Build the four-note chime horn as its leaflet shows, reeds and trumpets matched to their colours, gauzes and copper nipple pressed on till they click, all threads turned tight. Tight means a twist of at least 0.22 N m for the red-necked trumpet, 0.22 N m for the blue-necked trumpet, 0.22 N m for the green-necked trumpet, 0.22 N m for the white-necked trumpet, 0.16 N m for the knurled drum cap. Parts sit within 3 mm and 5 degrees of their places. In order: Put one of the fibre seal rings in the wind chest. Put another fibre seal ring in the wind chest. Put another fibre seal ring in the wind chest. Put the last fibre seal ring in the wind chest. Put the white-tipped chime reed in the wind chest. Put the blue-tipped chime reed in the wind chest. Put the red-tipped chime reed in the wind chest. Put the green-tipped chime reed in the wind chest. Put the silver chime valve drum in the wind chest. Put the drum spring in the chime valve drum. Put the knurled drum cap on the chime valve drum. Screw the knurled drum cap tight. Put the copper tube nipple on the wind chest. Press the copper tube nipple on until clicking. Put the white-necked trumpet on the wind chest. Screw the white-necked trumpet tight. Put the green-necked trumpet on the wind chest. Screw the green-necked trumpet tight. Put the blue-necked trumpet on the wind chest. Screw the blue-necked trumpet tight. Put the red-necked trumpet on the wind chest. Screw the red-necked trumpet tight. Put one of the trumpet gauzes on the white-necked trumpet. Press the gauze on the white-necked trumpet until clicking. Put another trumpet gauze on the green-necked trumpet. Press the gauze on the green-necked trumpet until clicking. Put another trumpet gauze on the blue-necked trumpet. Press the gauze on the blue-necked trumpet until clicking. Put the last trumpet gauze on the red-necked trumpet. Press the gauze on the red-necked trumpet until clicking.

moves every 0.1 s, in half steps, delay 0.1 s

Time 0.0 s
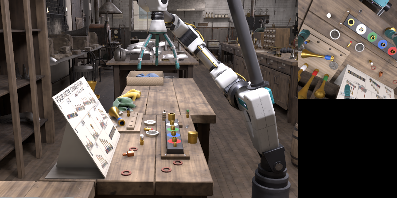C513 R513542616500600500503500400175t500404700i583548700m417548700e556511682

R502498497
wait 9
R503494500t500506500i495497500m505497500
R503490500t500512500i490494500m510494500
Rt500512500i490494500m510494500
Rt500511500i491495500m509495500
Rt500511500i490495500m510495500
Rt500511500i491495500m509495500
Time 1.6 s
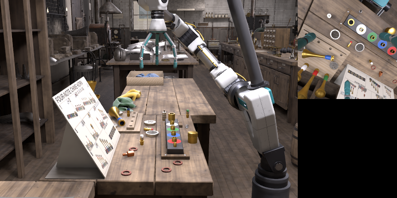C513 R513541616500600500503500400151t500419700i571541700m429541700e556511682

Rt500511500i491495500m509495500
Rt500511500i491494500m509494500
Rt500511500i491494500m509494500
R503496495t500511500i490494500m510494500
R505496493t500511500i490495500m510495500
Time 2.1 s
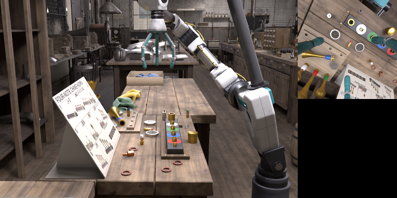C513 R513541616500600500503500400115t500437700i556532700m444532700e556511682

Rt500511500i490495500m510495500e504498501
Rt500512500i490494500m510494500
Rt500512500i490494500m510494500
Rt500512500i490494500m510494500
Rt500512500i489494500m511494500
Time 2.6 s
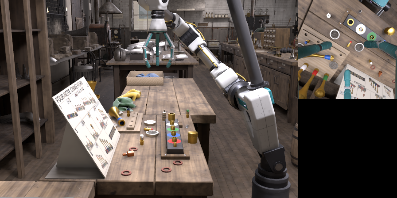C513 R513541616500600500503500400078t500457700i540523700m460523700e557510681

Rt500505500i489494500m511494500
Rt500506500i495497500m505497500
R502500494499496502500t500501500
R502504487497492500500t500509498i492495498m508495498
R502508480493488500500t500502500i498499500m502499500e495508507
